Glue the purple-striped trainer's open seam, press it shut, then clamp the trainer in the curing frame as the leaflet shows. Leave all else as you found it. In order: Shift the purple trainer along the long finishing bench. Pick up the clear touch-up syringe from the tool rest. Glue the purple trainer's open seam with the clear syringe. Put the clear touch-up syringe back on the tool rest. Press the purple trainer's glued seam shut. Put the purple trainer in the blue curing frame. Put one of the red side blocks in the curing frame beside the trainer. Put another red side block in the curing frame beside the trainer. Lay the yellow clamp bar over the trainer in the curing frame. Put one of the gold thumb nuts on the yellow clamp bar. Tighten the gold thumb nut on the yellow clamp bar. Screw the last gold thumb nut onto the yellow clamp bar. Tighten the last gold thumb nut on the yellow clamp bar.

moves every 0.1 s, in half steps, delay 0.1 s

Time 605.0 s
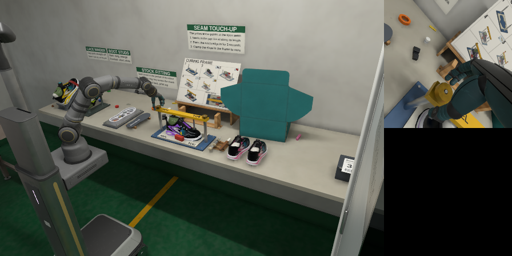C529 R438685658501600499552501585056t513505604i518574605m504574605e369621586

hold
hold
Rt500505500i500495500m500495500
hold
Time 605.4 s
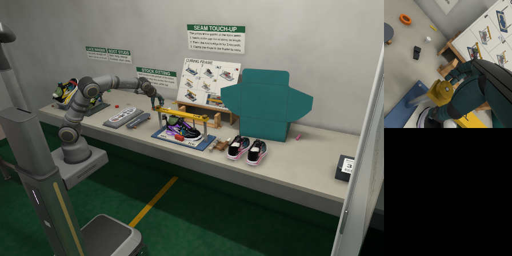C529 R438685658500600499552501585056t513505604i518574605m504574605e369621585

Rt500505500m500495500
Rt500505500i500495500m500495500
Rt500504500i500495500m500495500
Rt500504500i500495500m500495500
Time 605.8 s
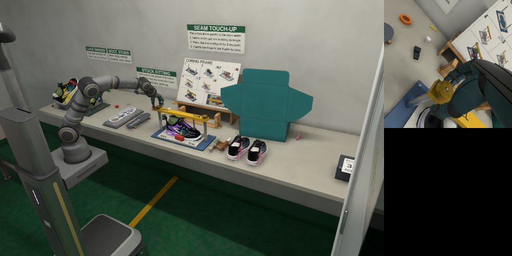C529 R438685658500600499552501585044t513511605i518567605m504567605e369621585

Rt500504500i500495500m500495500
Rt500504500i501500500m500495500
Rt500504500i500501500m500501500
Rt500504500i500501500m500501500
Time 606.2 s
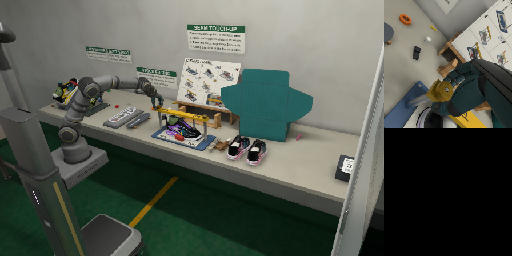C529 R438685658500600499552501585036t513515605i518565606m504563605e369621585

Rt500504500
Rt500504500
Rt500504500
Rt500504500
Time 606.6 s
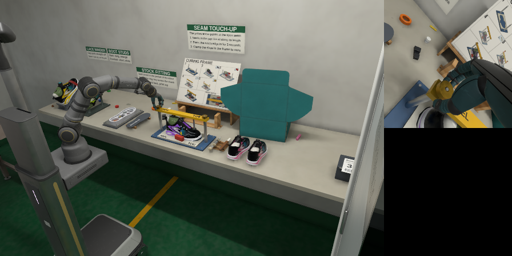C529 R438685658500600499552501585033t513519605i518566606m504565605e369621585

Rt500504500
Rt499504500
Rt499504500
hold
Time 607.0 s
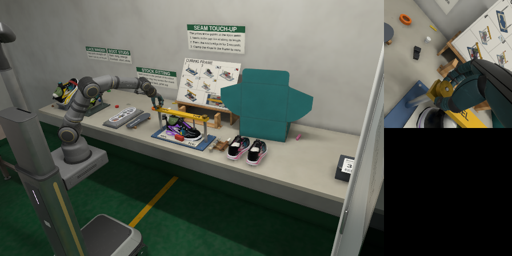C529 R438685658500600499552501585029t513524605i518566606m504565605e369621585

Rt500499500i500499500m500499500
Rt501511497i500491499m500495499
Rt503523490i499482496m500490497
Rt504533483i499476493m500487496
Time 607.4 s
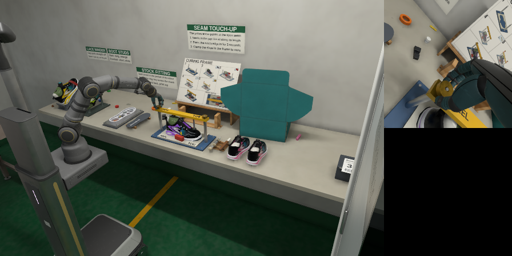C529 R438685658500600499552501585027t513525605i518565606m504564605e369621585

R500500500500514500500
R501500498500540500500t502525489i499481495m501489497
R501500498499568502500t501522490i499482495m501490497
R501500498499586502500t502525488i499480495m501488497
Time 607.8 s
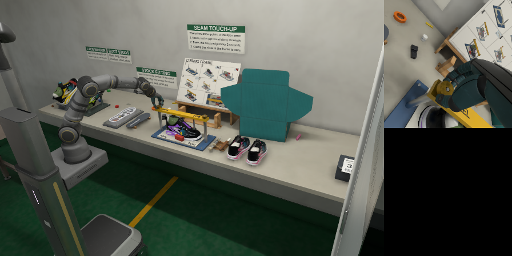C529 R438686658500600499561501579022t514528604i518563605m503563605e367620586

R501500498500592500500t502529485i499478493m500487496
R502498497501594498500t503530484i499477493
R503498495499594497500
R504498493498594499500
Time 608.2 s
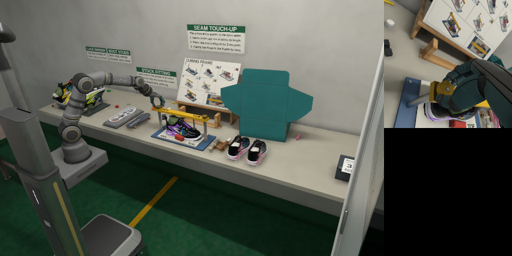C529 R438686659499600500592501540022t514528604i519563605m503563605e359618594

R506498492498594499500
R506498492498594499500e511528553
R504498491498586499500
R504498491498568499500
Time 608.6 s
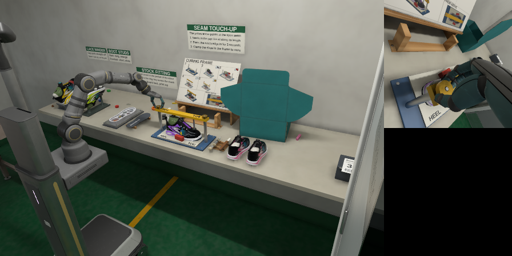C529 R438685659499600500599501489022t516528604i519563605m503562605e358620603

R503498488498550499500t499531484
R503498488499538502500
R503498488499534502500
R502498487499534502500
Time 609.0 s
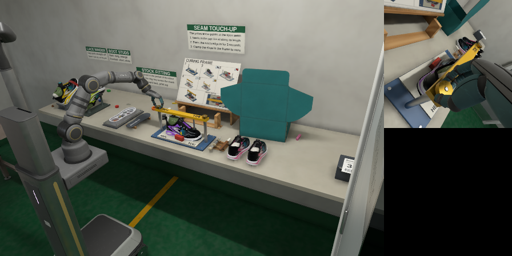C529 R438685659499600500592501461022t516527604i519562605m503561605e360625609

R502498487497534501500
R503498485497534501500
R503498485497532501500
R503498485499532502500
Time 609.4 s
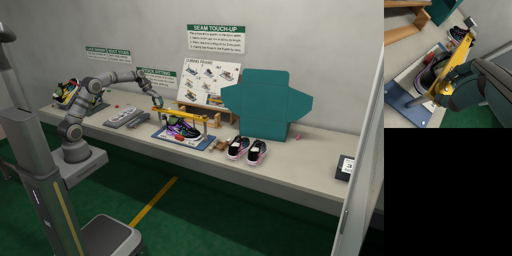C529 R438685660499600500584501445022t515527604i519562605m503561605e362628613

R500498486499532502500
R501498484499532502500
R500498486497528501500t498532484m501490497
R500498486497520501500
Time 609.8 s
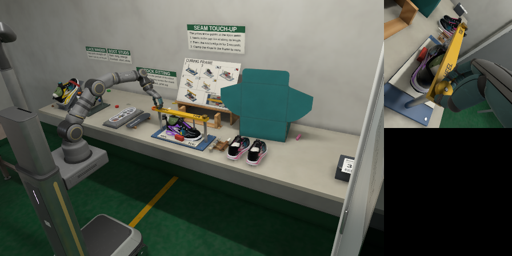C529 R438685660499600501574501432022t515526604i520561605m503560605e364633616

hold
R499498494500498500500
hold
hold
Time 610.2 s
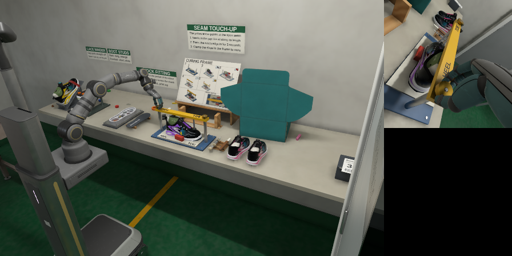C529 R438685660500600501570501429022t514526604i520561605m504561605e365635618

hold
hold
R498496492t499526489i498485496m501492498
R498494492t499509497i499495499m500497499
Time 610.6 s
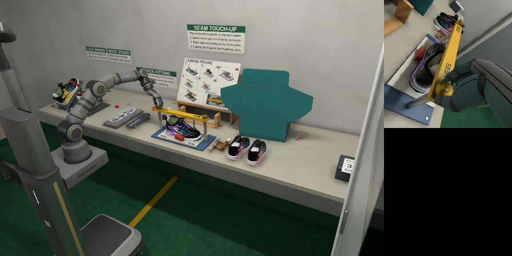C529 R438685660500600501571501430022t513526604i519561605m503561605e365635618

R498492492t500499500i500501500m500501500
R499492494t500499500i500501500m500501500
R499490494t500499500i500502500m500502500
R499490497t499499500i500502500m500503500
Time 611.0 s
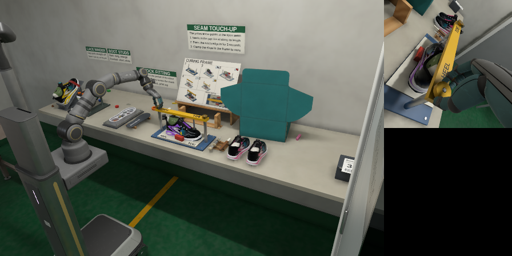C529 R438684659500600501571501430027t514522605i520563605m504562605e365634617

R499484497t499495499i500505500m500506500
R501476498t499485499i499511500m500511500
R501466498t499484499i499509500m500509500
R500460500t499490500i498505500m500505500
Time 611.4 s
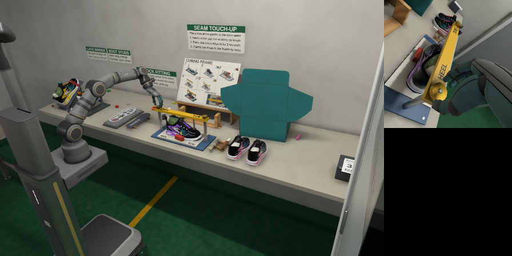C529 R438682659500600501571501430043t513514604i519570606m503570605e365634617

R500458500i499499500m500499500
R500460500i499497500
R501472498
R501484498i500499500
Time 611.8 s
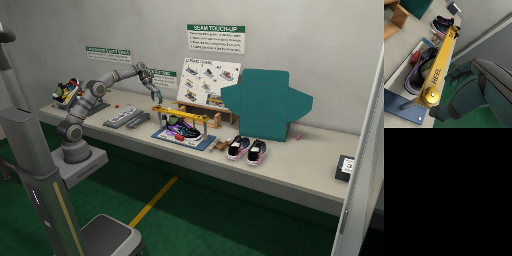C529 R438675659500600501571501430051t512507604i518571605m503571605e365635617

hold
hold
hold
R505506503500488500500t500503500i500499500m500499500
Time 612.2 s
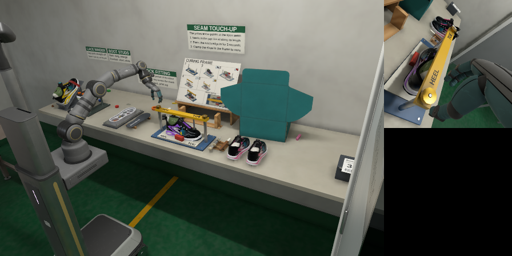C529 R438674659499600501571501430051t512507604i518571605m503571605e365635617

R509514504500474500500t501509500i500495500m500497500
R509522504500460500500t500503500i500498500m500499500
R506526502500454500500t501509499i500494499m500496499
R500530500501452498500t500497500i500501500m500499500
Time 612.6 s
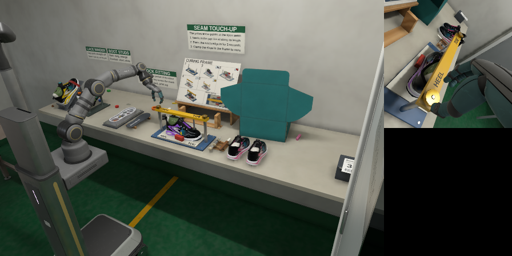C529 R439676660499600500580501441043t513513604i518568605m504569605e364632616

R498530499501452498500
R498530499500450500500m500501500
R500526500500450500500m500501500
R500524500500450500500
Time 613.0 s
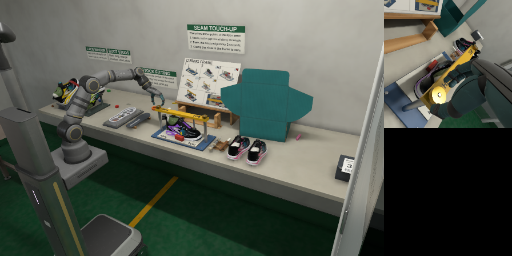C529 R439681660500600500594500465045t513510604i518568605m504568605e361626610

R500520500500452500500
R500516500500452500500
R500512500500448500500
R500506500502432501500
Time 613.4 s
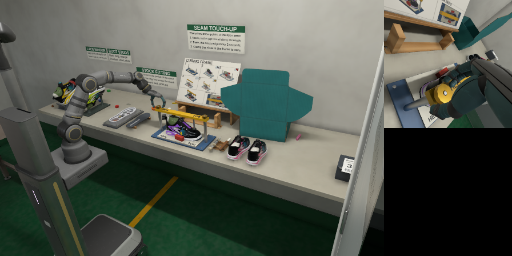C529 R439685660500600500599500489046t513510604i518568606m504569605e359622605

R499502497502414501500
R499500497502408501500
R501498498501414498500
R503496499501442498500
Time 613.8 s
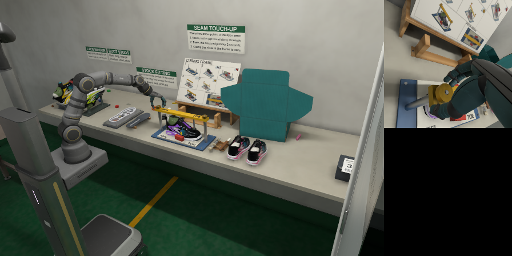C529 R439686660499600500595501531046t513510604i518568606m504569605e359619597

R503498499
hold
hold
hold
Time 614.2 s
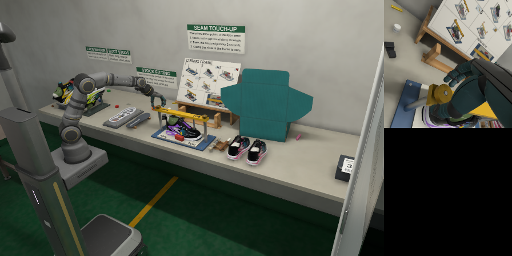C529 R439685660500600500584500554046t513510604i518568606m504569605e361618593

hold
hold
hold
R500502500
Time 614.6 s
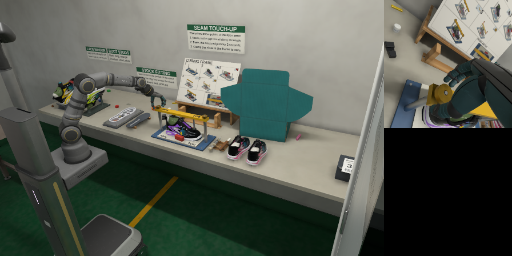C529 R439685659500600500584500554046t513510604i518568606m504569605e361618593

hold
hold
hold
hold
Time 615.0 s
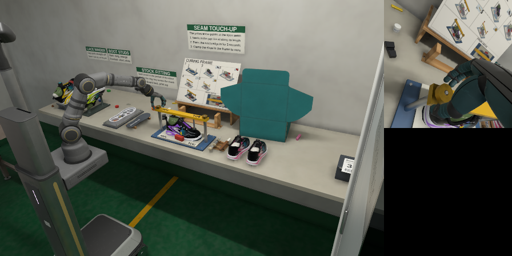C529 R439686660500600500584500554046t513510604i518568606m504569605e361618593

Rt500506500i500495500m500495500
hold
Ri500495500m500495500
Rt500504500i500494500m500495500
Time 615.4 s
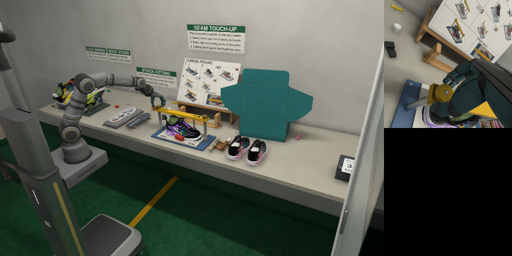C529 R439686659500600500584500554038t513514604i518564606m504565605e361618593

Rt500504500i500494500m500495500
Rt500504500i500494500m500495500
Rt500504500i500494500m500495500
Rt500504500i500499500m500495500
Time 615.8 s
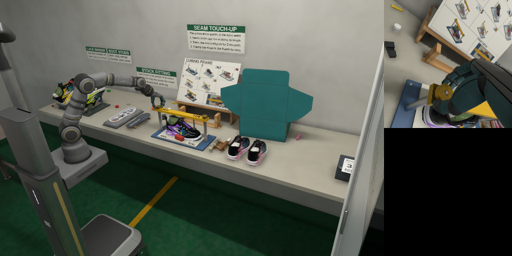C529 R439686660500600500584500554028t513518604i518559606m504559605e361618593

Rt500501500m500501500
Rt501512497i499490497m500496498
Rt502524492i499481494m500492497
Rt502524492i499481494m500491497
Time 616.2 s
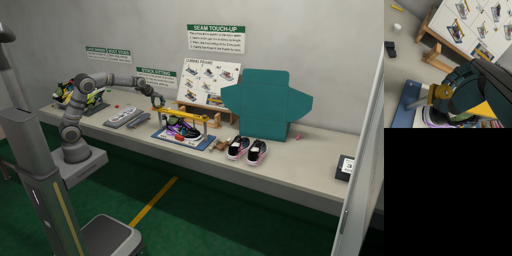C529 R439686660500600500584500554026t513520605i518558606m504559605e361618593

R501498498500508500500t502525491i499481494m500491497
R501498498499522502500t503528489i499480492m501490496
R501498498500538500500t504531487i499478491m501489496
R501498498500548500500t504532486m501488496
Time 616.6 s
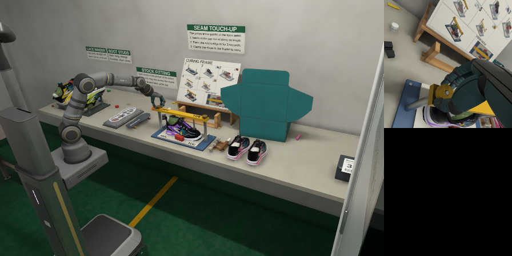C529 R439686660499600500587501549022t512522604i519556605m504558605e361618594

R501498498500554500500
R504498498500556500500m500487495
R504498498500556500500
R502498497498556499500t509532485i494483492m499485494
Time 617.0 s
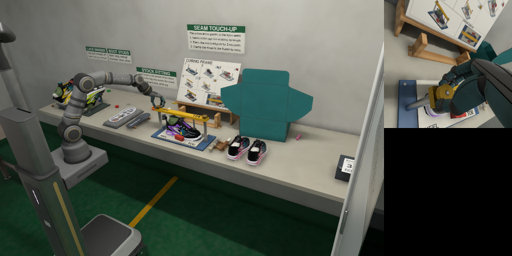C529 R439686660499600500597501526021t509522604i522552605m504559605e359619599

R502498497498550499500
R503498495498540499500t513532485i495482492
R503498492500530500500
R502498489500524500500
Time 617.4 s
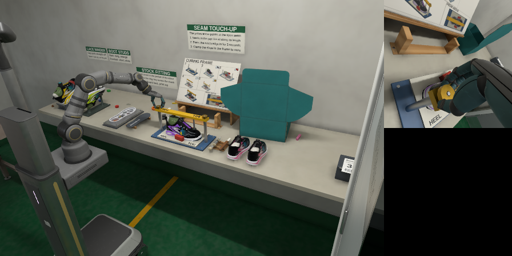C529 R439686661500600500600500498021t506523603i519554605m502559605e358621604

R501498498500496500500t515531485
hold
hold
R501498498
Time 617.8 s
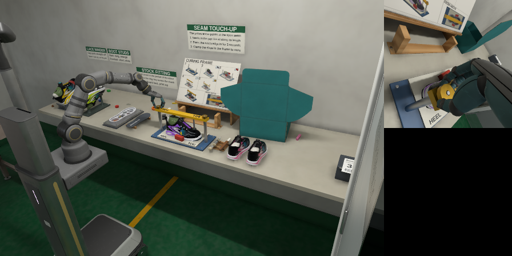C529 R439686660501600500600499496021t508523603i521553605m502559605e358621605

Rt514532485i496480491
Rt511523492i496486494m501489496
R501496498t503507499i498496499m501497499
Rt499500500i499501500m500501500
